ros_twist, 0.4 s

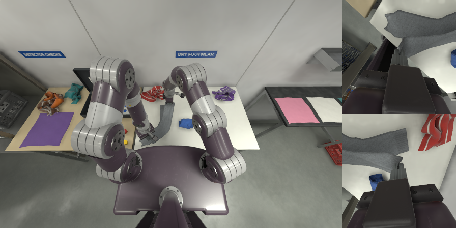R 514 11 981, 13 0 -99, 99 -1 13, 4. L 239 144 981, -9 -2 -100, 59 -81 -4, 3. Base. Head 0 60. Camera 9 1 1689, 50 0 -87, 0 -100 0

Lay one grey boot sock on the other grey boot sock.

right_twist: {linear: {x: 0.017, y: 0.029, z: -0.082}, angular: {x: 0.01, y: 0.10, z: 0.00}}
right_gripper: {position: 0.000}
left_twist: {linear: {x: 0.018, y: 0.026, z: -0.082}, angular: {x: 0.09, y: 0.19, z: 0.00}}
left_gripper: {position: 0.002}
cmd_vel: {linear: {x: 0.000, y: 0.000}, angular: {z: 0.000}}
head: {pan: 0.00, tilt: 0.00}
